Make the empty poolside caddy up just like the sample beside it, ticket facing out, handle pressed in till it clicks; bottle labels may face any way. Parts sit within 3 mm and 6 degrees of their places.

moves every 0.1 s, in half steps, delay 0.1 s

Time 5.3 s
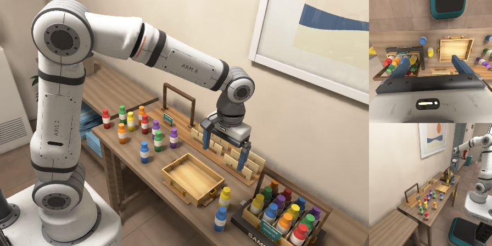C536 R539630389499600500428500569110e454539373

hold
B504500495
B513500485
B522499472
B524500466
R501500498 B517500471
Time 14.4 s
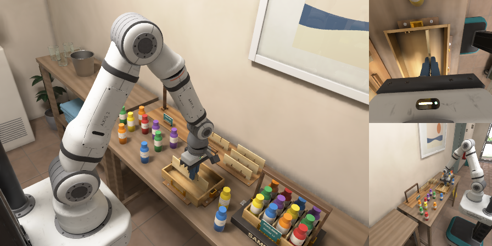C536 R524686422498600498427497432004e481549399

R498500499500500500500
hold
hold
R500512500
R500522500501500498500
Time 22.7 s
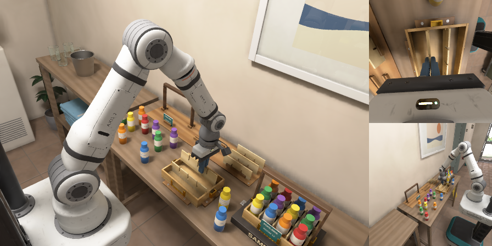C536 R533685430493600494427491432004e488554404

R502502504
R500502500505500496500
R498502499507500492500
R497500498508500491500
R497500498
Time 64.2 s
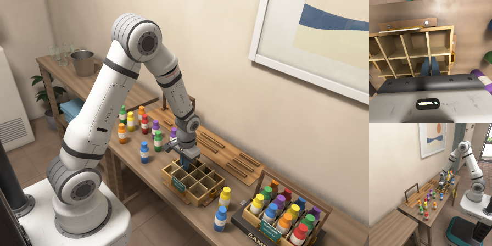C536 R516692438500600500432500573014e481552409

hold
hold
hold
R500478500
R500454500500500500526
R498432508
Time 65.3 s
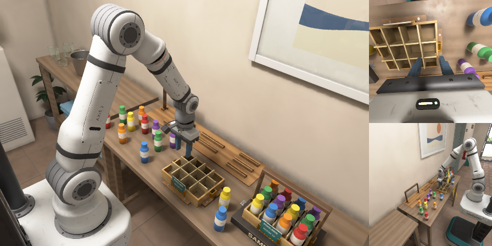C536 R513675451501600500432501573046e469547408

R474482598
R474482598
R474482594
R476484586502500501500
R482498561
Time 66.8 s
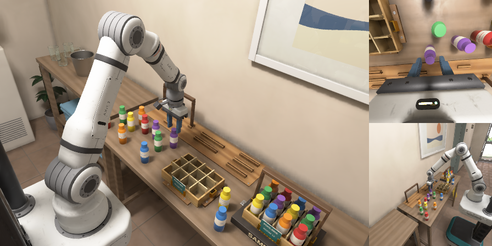C536 R505678482500600500432500573046e470556425

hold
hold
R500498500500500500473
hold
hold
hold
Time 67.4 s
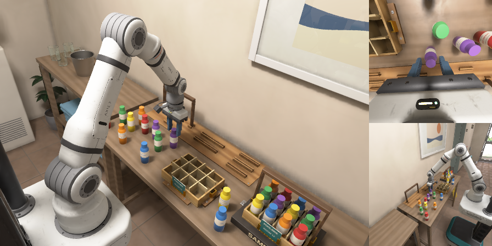C536 R505679481500600500432500573041e470556425

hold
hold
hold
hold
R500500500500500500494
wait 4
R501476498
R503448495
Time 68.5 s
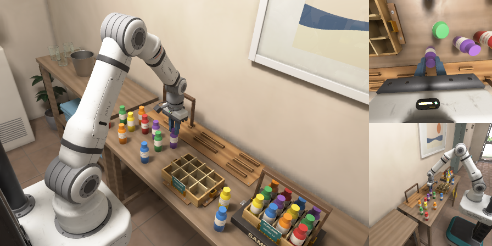C536 R505679481500600500432500573024e469555424

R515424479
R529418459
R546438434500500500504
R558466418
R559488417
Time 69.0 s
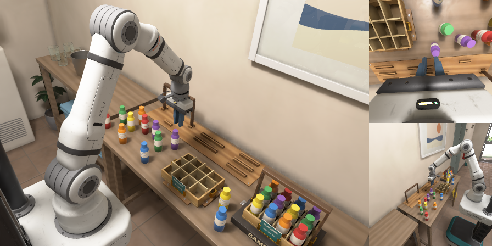C536 R512662471500600501432500573019e467548411

R538496448
hold
hold
R491500511500500500527
R482502522
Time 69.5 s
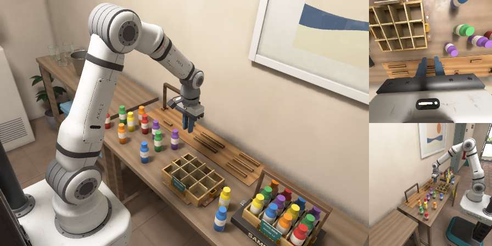C536 R518662463500600500432500573023e468547408

R469516540
R462534552
R459540557
R459538553500500500500
R466528541
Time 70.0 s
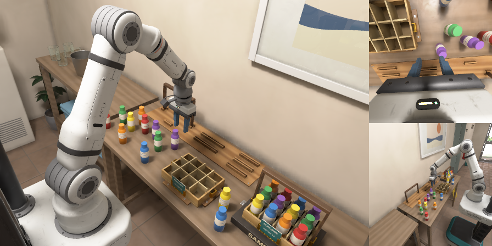C536 R509669475500600500432500573046e468551417

R479520527
R492510514500500500500
hold
hold
R498498499
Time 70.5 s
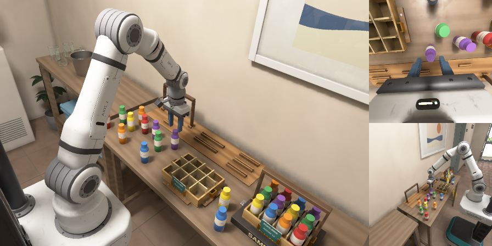C536 R506672479500600500432500573046e468552420

hold
hold
R502516501
R502534501
R502540501
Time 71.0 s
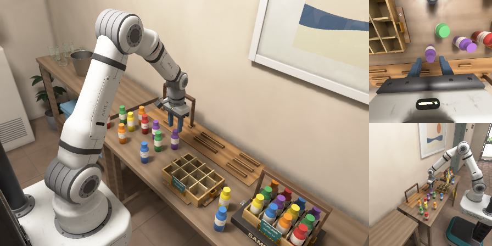C536 R506675479500600500432500573046e469554422

R500534500
R500518500
hold
hold
R498500499500500500473
hold
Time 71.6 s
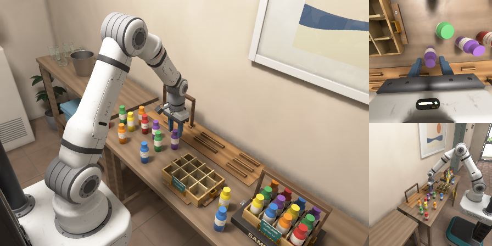C536 R506679479500600500432500573046e470555424

R500500500
hold
hold
hold
hold
R500500500500500500494
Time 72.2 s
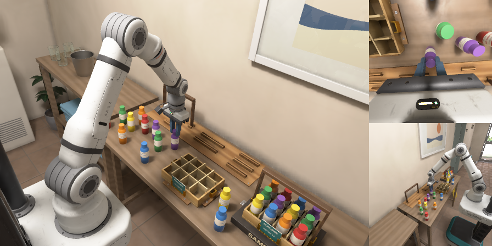C536 R506680480500600500432500573024e470555424

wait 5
R501476498
R503450495
R514426480
R525420462
R543436440
R556462422
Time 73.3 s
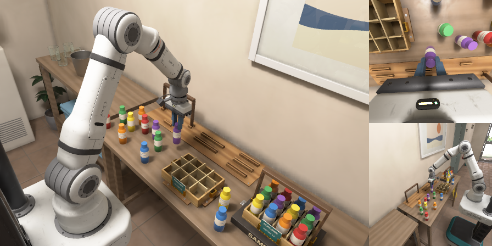C536 R510665474500600500432500573024e467549413

R565484411
R566494409
R566498409
R566498409
R566498409
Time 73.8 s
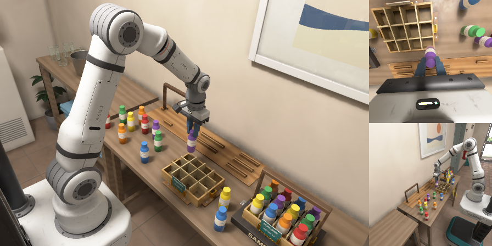C536 R528661449500600500432499573024e471546402

R563498410
R562498411
R559498417
R549500434
R534500455
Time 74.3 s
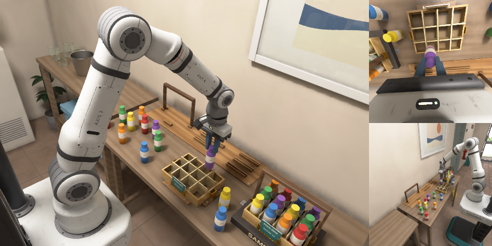C536 R543661427499600501432499573024e477546394

R518498478
hold
hold
hold
hold
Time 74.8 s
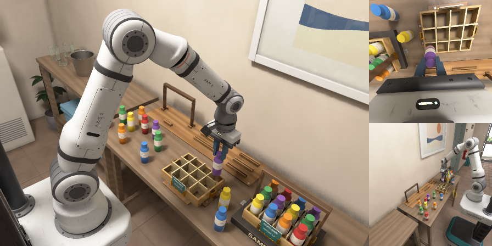C536 R546661425500600500431500573024e478547393

R497526501
R497552501
R497568501
R499564502
R497550501
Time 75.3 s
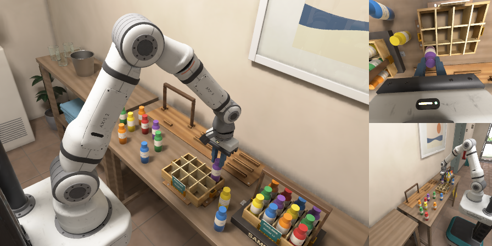C536 R545673425500600500432500573024e484550396

R500532500500500500510
R500514500
hold
hold
hold
